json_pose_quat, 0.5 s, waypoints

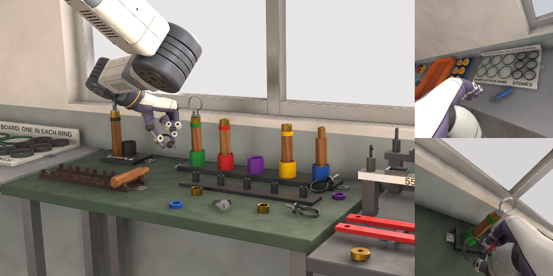R 526 -516 887, 7 -26 -96, 34 -90 26, 3, tips 15 33 124, 16 57 126, 6 44 67, -10 41 59, -22 40 54. L 609 -5 1147, 0 0 -100, -100 0 0, 96, tips 15 12 123, 21 -106 124, 4 -106 125, -13 -107 122, -28 -104 102. Base. Camera -955 -277 1220, 95 -21 -22, -23 -97 -3
{"right": {"position": [0.526, -0.516, 0.887], "rotation": [0.133, 0.975, 0.176, 0.011], "gripper": 0.003, "thumb": [0.015, 0.033, 0.124], "index": [0.016, 0.057, 0.126], "middle": [0.006, 0.044, 0.067], "ring": [-0.010, 0.041, 0.059], "little": [-0.022, 0.040, 0.054]}, "left": {"position": [0.609, -0.005, 1.147], "rotation": [0.001, 0.707, -0.707, 0.000], "gripper": 0.096, "thumb": [0.015, 0.012, 0.123], "index": [0.021, -0.106, 0.124], "middle": [0.004, -0.106, 0.125], "ring": [-0.013, -0.107, 0.122], "little": [-0.028, -0.104, 0.102]}, "base": [0.000, 0.000, 0.000]}

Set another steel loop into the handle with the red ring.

{"right": {"position": [0.492, -0.538, 0.943], "rotation": [0.183, 0.954, -0.014, 0.237], "gripper": 0.000, "thumb": [0.016, 0.037, 0.123], "index": [0.017, 0.052, 0.124], "little": [-0.021, 0.040, 0.054]}}
